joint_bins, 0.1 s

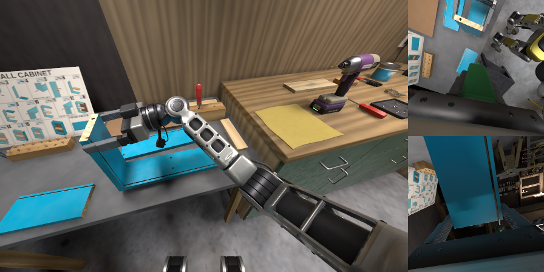R joints 46 -14 -44 74 93 -63 -58, 374 268 234, -31 95 -10, -95 -31 0, 105. L joints 18 132 10 107 -41 103 -45, 270 361 413, 0 1 -100, -91 -43 -1, 42. Torso joints 387. Base. Head 0 44. Camera 122 0 463, 72 0 -70, 0 -100 0

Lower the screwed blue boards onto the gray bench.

128 127 126 126 126 129 126 219 128 128 128 128 128 128 128 75 128 128 128 128 128 128
